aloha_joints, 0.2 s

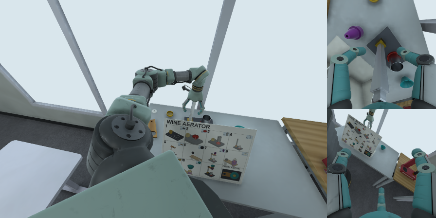R joints 10 63 32 125 -89 97 -139, 361 -295 438, 39 82 -42, 89 -46 -5, 142, tips 0 -82 147, 71 41 147, -71 41 147. L joints 61 64 -66 77 -133 103 26, 488 507 127, -1 0 -100, 69 73 -1, 80, tips 0 48 147, 42 -24 147, -42 -24 147. Torso joints 448. Base. Head 63 44. Camera 62 73 688, 32 64 -70, 89 -45 0
[1.072, 1.115, -1.157, 1.347, -2.325, 1.794, 0.450, 0.57, 0.000, 0.048, 0.147, 0.042, -0.024, 0.147, -0.042, -0.024, 0.147, 0.177, 1.093, 0.564, 2.186, -1.548, 1.695, -2.417, 1.00, 0.000, -0.082, 0.147, 0.071, 0.041, 0.147, -0.071, 0.041, 0.147, 0.448, 0.000, 0.000, 0.000, 1.103, 0.769]

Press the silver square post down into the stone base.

[1.054, 1.109, -1.153, 1.338, -2.322, 1.773, 0.456, 0.57, 0.000, 0.048, 0.147, 0.042, -0.024, 0.147, -0.042, -0.024, 0.147, 0.177, 1.093, 0.564, 2.186, -1.548, 1.695, -2.417, 1.00, 0.000, -0.082, 0.147, 0.071, 0.041, 0.147, -0.071, 0.041, 0.147, 0.448, 0.000, 0.000, 0.000, 1.102, 0.769]
